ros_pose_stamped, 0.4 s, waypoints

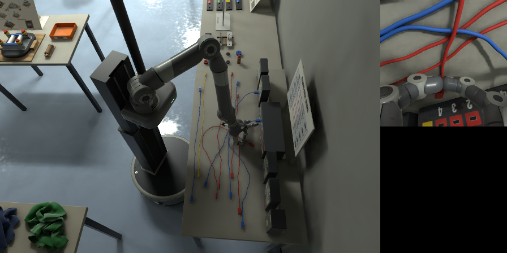R 568 206 11, 45 5 -89, 12 98 12, 0, tips 0 -13 159, 30 125 157, 0 7 161, -30 123 158. Base. Camera 731 -588 1507, -30 42 -86, 89 45 -8
pose: {position: {x: 0.5681, y: 0.2057, z: 0.0110}, orientation: {x: 0.075, y: 0.970, z: 0.046, w: 0.227}}
gripper: {position: 0.0000}
thumb: {thumb_x: 0.0000, thumb_y: -0.0127, thumb_z: 0.1589}
index: {index_x: 0.0303, index_y: 0.1246, index_z: 0.1567}
middle: {middle_x: 0.0000, middle_y: 0.0068, middle_z: 0.1613}
ring: {ring_x: -0.0303, ring_y: 0.1233, ring_z: 0.1583}
base: {forward: 0.0000, left: 0.0000, turn_left: 0.000}

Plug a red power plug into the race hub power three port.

pose: {position: {x: 0.5385, y: 0.1970, z: 0.0188}, orientation: {x: 0.076, y: 0.970, z: 0.046, w: 0.227}}
thumb: {thumb_x: 0.0000, thumb_y: -0.0048, thumb_z: 0.1576}
index: {index_x: 0.0303, index_y: 0.1248, index_z: 0.1574}
middle: {middle_x: 0.0000, middle_y: 0.0025, middle_z: 0.1602}
ring: {ring_x: -0.0303, ring_y: 0.1250, ring_z: 0.1572}
base: {forward: -0.0001, left: 0.0000, turn_left: 0.000}
